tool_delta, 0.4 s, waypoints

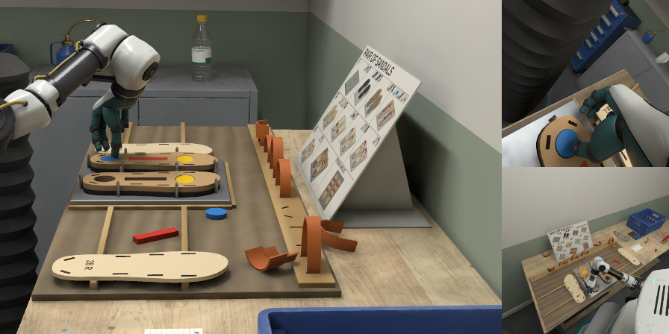R -281 464 1660, 0 100 0, -56 0 83, 43, tips 15 18 124, 24 76 125, 6 76 125, -10 40 66, -22 39 60. Base. Camera 525, 1 29 96, 100 -3 0

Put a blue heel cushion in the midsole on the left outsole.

R500500492500500501499t500499501i500500500m500500501r500500500l500500500 B500500500
